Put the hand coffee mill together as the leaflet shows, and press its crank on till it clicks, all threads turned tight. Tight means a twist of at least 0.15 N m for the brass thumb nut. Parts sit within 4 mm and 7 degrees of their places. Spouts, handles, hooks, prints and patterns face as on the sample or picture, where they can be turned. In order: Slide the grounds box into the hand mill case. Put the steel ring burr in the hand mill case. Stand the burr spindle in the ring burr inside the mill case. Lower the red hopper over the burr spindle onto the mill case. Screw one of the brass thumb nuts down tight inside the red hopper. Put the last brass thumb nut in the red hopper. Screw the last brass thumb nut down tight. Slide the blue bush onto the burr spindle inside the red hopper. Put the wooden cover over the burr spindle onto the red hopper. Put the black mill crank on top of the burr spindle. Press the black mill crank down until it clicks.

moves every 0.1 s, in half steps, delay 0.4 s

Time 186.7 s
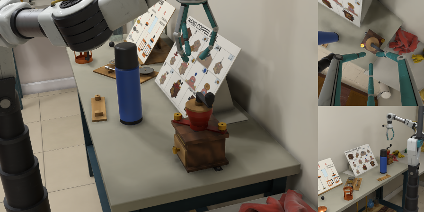C527 R515597512500600500532500405038t500474700i522513700m478513700e455554453

done
